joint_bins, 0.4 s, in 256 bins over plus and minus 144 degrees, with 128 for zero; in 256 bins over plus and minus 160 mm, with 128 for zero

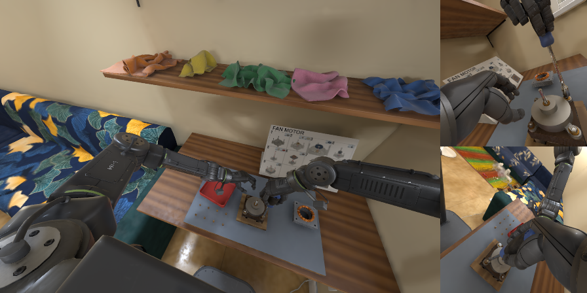R joints 92 42 -114 112 109 -43 -41, 400 -71 246, -5 -7 -100, -14 99 -6, 20, tips 13 22 104, 20 54 106, 5 57 105, -8 36 47, -18 35 43. L joints 70 37 -115 90 43 12 41, 478 13 151, -1 -51 -86, -53 73 -43, 26, tips 12 -20 104, 20 -59 106, 5 -58 105, -8 -34 55, -18 -33 50. Torso joints 839. Base. Camera 129 27 751, 66 23 -71, 33 -94 0

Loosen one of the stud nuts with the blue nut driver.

126 122 131 120 133 113 106 17 128 128 128 128 128 128 128 128 128 128 128 128 128 128 128 128 128 128 128 128 128 128 82 128 128 128 128 128 128 128 128 128 128 128 128 128 128 128 130 128 128 128
